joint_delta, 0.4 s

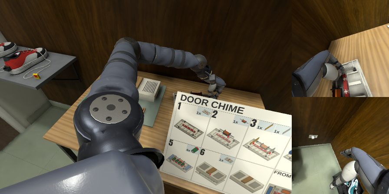R joints 93 38 -57 85 -117 97 -142, 631 -227 1122, 0 0 -100, 100 0 0, 96, tips 15 -12 123, 21 106 124, 4 106 125, -13 107 122, -28 104 102. L joints 79 73 -96 84 103 -33 -8, 586 421 824, 4 -18 -98, -97 22 -7, 0, tips 15 -40 123, 17 -50 125, 6 -45 63, -10 -43 56, -22 -42 51. Torso joints 617. Head 69 45. Camera 79 76 1331, 25 66 -71, 93 -36 0

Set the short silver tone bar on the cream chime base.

R500500500501500500501500 L481511513508535524452500t506475487i505526486m500500500r500500500l501501500 E500500
